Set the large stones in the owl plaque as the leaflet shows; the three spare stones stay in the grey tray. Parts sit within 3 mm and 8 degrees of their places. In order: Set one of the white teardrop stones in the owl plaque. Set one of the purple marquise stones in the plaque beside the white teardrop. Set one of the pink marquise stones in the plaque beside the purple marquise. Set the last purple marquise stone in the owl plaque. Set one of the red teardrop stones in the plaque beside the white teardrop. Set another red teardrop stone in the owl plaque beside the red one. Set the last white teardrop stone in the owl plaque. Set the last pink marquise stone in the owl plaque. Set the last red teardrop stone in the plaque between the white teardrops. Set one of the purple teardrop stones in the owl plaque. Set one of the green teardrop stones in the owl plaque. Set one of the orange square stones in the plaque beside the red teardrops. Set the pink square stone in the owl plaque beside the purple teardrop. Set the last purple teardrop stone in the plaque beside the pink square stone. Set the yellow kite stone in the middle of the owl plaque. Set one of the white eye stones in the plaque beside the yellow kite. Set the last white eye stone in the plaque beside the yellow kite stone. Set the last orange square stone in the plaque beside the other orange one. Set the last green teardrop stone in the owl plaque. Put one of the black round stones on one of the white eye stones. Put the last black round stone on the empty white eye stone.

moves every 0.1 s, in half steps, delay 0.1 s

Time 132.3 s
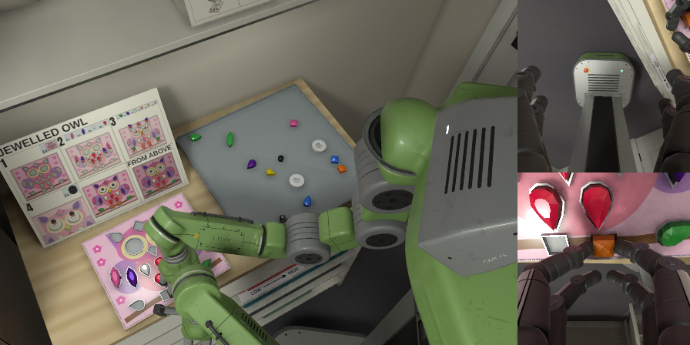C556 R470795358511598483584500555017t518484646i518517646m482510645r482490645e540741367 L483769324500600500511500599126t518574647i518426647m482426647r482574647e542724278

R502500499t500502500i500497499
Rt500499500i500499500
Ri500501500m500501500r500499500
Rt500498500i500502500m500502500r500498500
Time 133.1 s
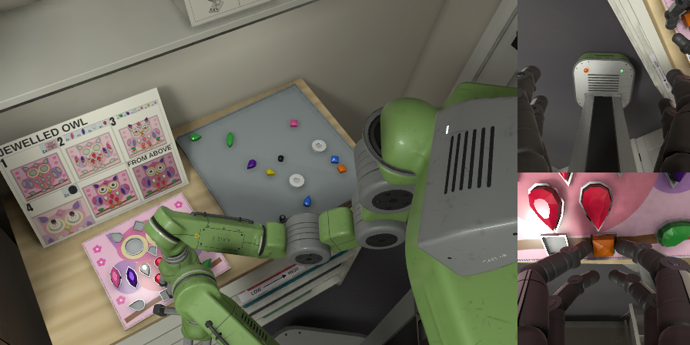C556 R470795358511598483584500555026t518479647i518521647m482515645r482485645e540742367 L483769324500600500511500599126t518574647i518426647m482426647r482574647e542724278

Rr500493501
Rm500504501r500496501
R502492499m500502501
R502480499
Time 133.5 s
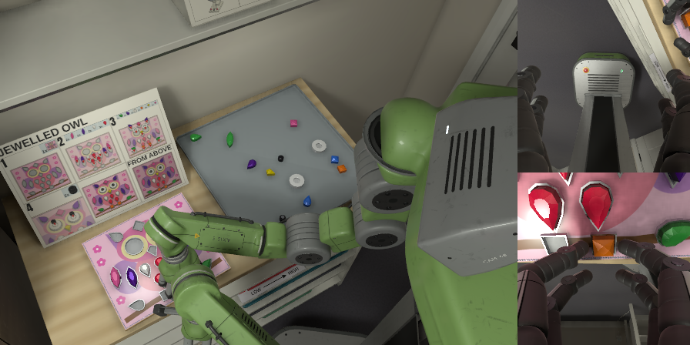C556 R470795358511598483584500555029t518477647i518523647m482522646r482478646e540741367 L483769324500600500511500599126t518574647i518426647m482426647r482574647e542724278

R506472505m500501500r500499500
R511470515500502500500
R521476533501504502500
R534488556503506501500
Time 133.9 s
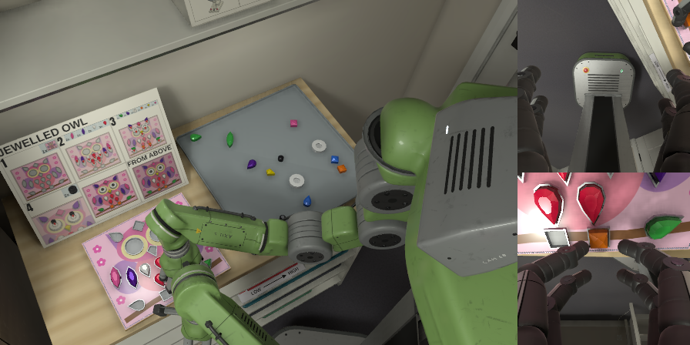C556 R472789361510598483585501553029t518477647i518523647m482523646r482477646e542740368 L483769324500600500511500599126t518574647i518426647m482426647r482574647e542724278

R548496579504510501500
R556500600504512501500
R562500611504512501500
R566502616504512501500
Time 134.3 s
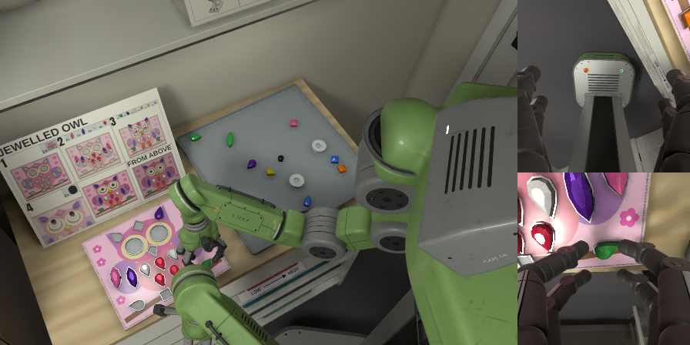C556 R483789381507599485588501547029t518477647i518523647m482523646r482477646e552740370 L483769324500600500511500599126t518574647i518426647m482426647r482574647e542724278

R566502616506514500500
R568500615507514502500
R566500616507514502500
R566500618506514500500
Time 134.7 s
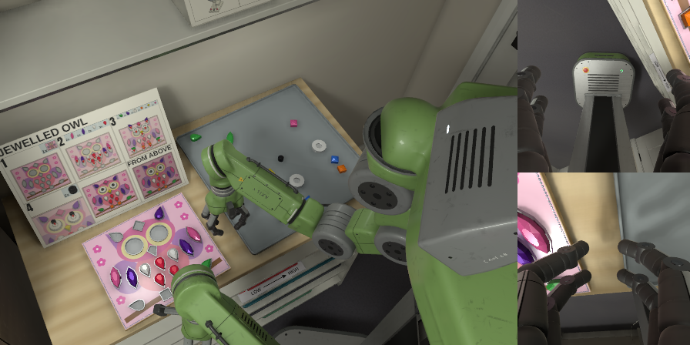C556 R496789406504599487593501537029t518477647i518523647m482523646r482477646e557739372 L483769324500600500511500599126t518574647i518426647m482426647r482574647e542724278

R566500618508512500500
R566500618508512500500
R566500618508514500500
R566500618506514500500
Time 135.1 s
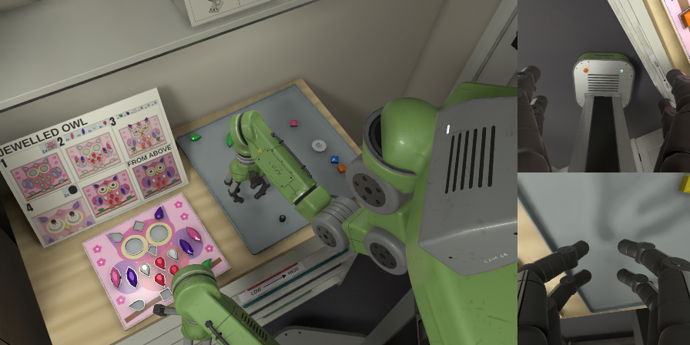C556 R510789430502600490596501528029t518477647i518523647m482523646r482477646e557738377 L483769324500600500511500599126t518574647i518426647m482426647r482574647e542724278

R566500618506514500500
R566498618508514500500
R566498618508514500500
R566498616508512500500
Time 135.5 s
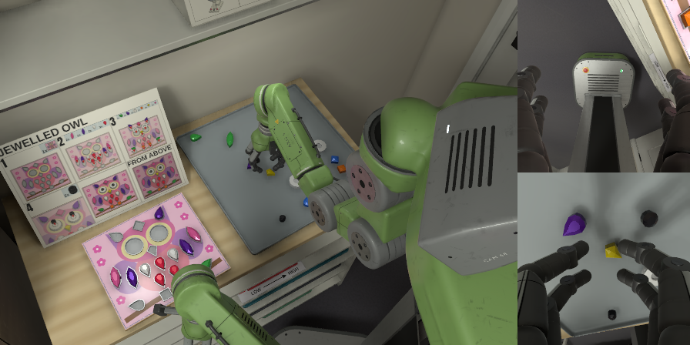C556 R523790455501600493598500518029t518477647i518523647m482523646r482477646e555736389 L483769324500600500511500599126t518574647i518426647m482426647r482574647e542724278

R566498616508512500500
R566498616508514500500
R561500607509514501500
R552506593506510500500
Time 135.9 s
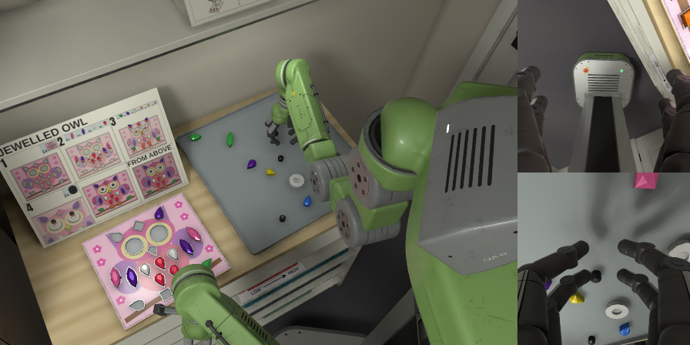C556 R536790479500600497600500509029t518477647i518523647m482523646r482477646e555733406 L483769324500600500511500599126t518574647i518426647m482426647r482574647e542724278

R539512572506508500500
R525512547
R513510523504504501500
R507506508
